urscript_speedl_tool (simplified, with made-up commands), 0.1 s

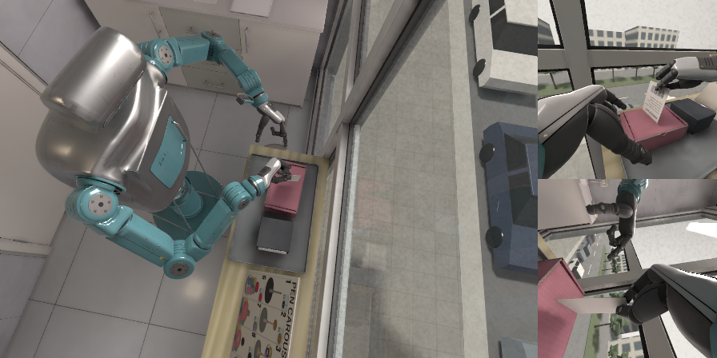R 95 889 335, 74 67 7, 31 -43 85, 0, tips 15 35 124, 20 45 124, 6 45 63. L 36 914 471, -7 71 -70, -97 12 22, 62, tips 15 6 124, 15 -99 125, 6 -43 74. Base. Camera 1082, 3 94 33, 100 -3 0

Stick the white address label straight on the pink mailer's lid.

right: speedl(in_tool([0.028, 0.046, 0.017, 0.00, 0.00, 0.00]), a=5)
right: rq_move(255)
right: set_thumb([0.000, 0.000, 0.000])
right: set_index([0.000, 0.000, 0.000])
right: set_middle([0.000, 0.000, 0.000])
left: speedl(in_tool([0.000, 0.000, 0.000, 0.00, 0.00, 0.00]), a=5)
left: rq_move(91)
left: set_thumb([0.000, 0.000, 0.000])
left: set_index([0.000, 0.000, 0.000])
left: set_middle([0.000, 0.000, 0.000])
set_base([0.000, 0.000, 0.00])
